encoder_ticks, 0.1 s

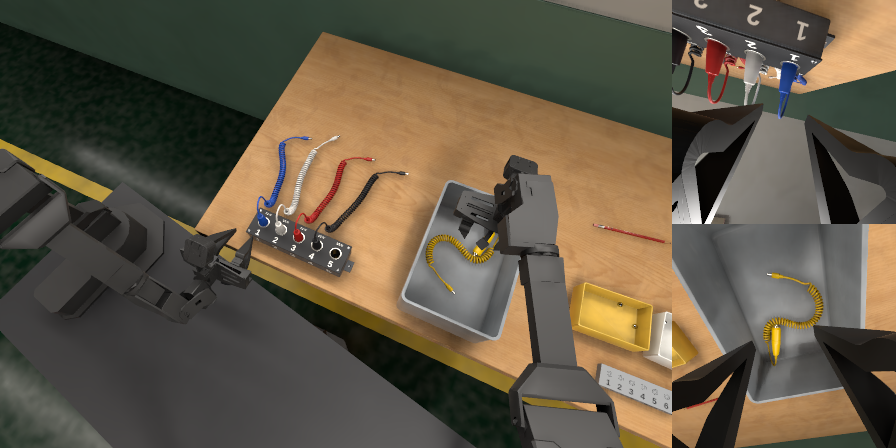R joints 31 31 61 0 90 20, 492 -215 178, -1 -1 -100, -18 98 0, 56. L joints 93 15 131 -67 80 147, 234 207 114, 92 19 -35, -20 98 0, 41. Camera 145 -146 849, 29 25 -92, 58 -81 -4
2395,2396,2737,2048,3067,2275,56,3101,2218,3543,1283,2964,3718,41

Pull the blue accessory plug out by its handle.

2395,2396,2737,2048,3067,2275,56,3098,2233,3544,1273,2964,3730,41
